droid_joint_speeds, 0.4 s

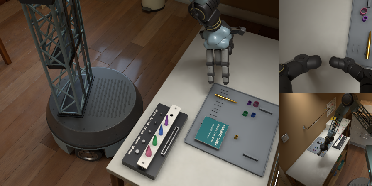R joints 52 57 26 118 -5 -11 75, 667 -236 121, 48 10 -87, -30 -92 -27, 15, tips 0 -20 158, 30 124 157, 0 18 160, -30 122 159. Torso joints 664. Base. Camera 406 -1126 881, -7 66 -75, 100 10 0

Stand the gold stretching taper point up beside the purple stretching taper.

[0.05, 0.19, 0.05, -0.11, -0.09, 0.02, -0.07, 0.90, 0.000, 0.000, 0.000, 0.000, 0.000, 0.000, 0.000, 0.000, 0.000, 0.000, 0.000, 0.000, 0.000, 0.000, 0.000, 0.000]
